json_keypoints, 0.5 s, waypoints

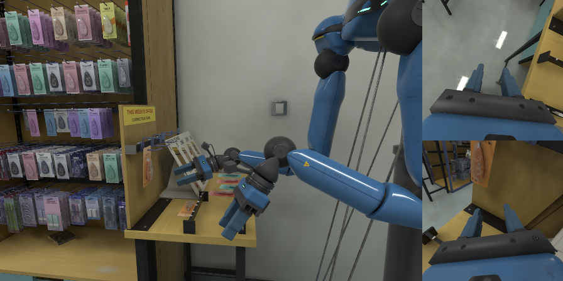R 638 -99 148, 90 33 -29, 43 -80 43, 49. L 429 195 117, 55 14 -82, 24 -97 0, 40. Base. Camera 384 719 410, 15 -98 -14, -99 -15 -2
{"right": {"points": [530.3, -138.2, 182.9, 623.5, -71.6, 133.5, 652.9, -126.2, 162.7]}, "left": {"points": [363.0, 178.9, 216.1, 436.5, 166.1, 117.4, 422.2, 224.4, 117.4]}, "base": [0.0, 0.0, 0.000]}

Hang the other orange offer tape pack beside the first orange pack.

{"right": {"points": [554.0, -184.3, 200.9, 605.4, -128.9, 101.6, 657.1, -158.6, 135.5]}, "left": {"points": [363.0, 178.9, 216.1, 436.5, 166.2, 117.4, 422.2, 224.5, 117.4]}}
